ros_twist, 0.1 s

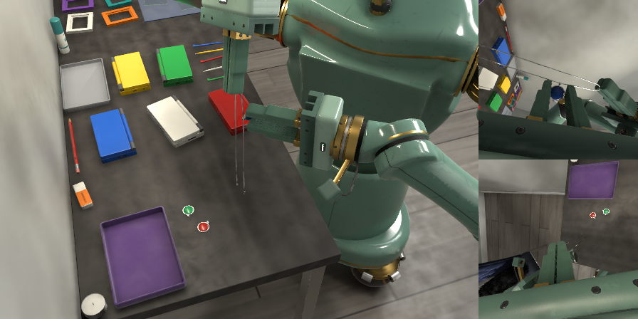R 583 -101 1115, 41 13 -90, -41 -86 -31, 0. L 562 -77 1043, 12 -99 -4, 10 -3 99, 21. Camera 1016 137 1515, -59 -31 -75, -46 89 -1

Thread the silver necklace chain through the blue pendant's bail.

right_twist: {linear: {x: 0.000, y: 0.008, z: -0.041}, angular: {x: 0.00, y: 0.00, z: 0.00}}
right_gripper: {position: 0.005}
left_twist: {linear: {x: -0.003, y: -0.004, z: 0.004}, angular: {x: 0.00, y: 0.00, z: 0.00}}
left_gripper: {position: 0.017}
